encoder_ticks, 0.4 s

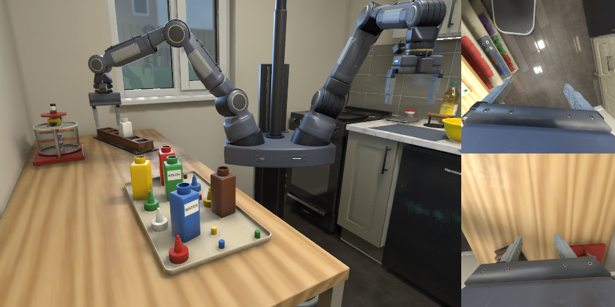R joints 56 20 -33 73 10 69 65, 140 -695 181, -1 0 -100, 47 -88 0, 66. L joints 0 10 -1 86 -20 83 1, 431 308 305, 0 0 -100, 0 100 0, 110. Torso joints 581. Base. Camera 1247 -202 395, -96 0 -29, 0 100 0
2686,2280,1675,2884,2156,2833,2788,66,2052,2164,2040,3031,1819,2998,2063,110,581,0,0,2048

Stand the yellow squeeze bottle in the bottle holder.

2470,2256,1670,2952,2072,2802,3098,66,2052,2165,2040,3030,1820,2998,2063,110,581,0,0,2048
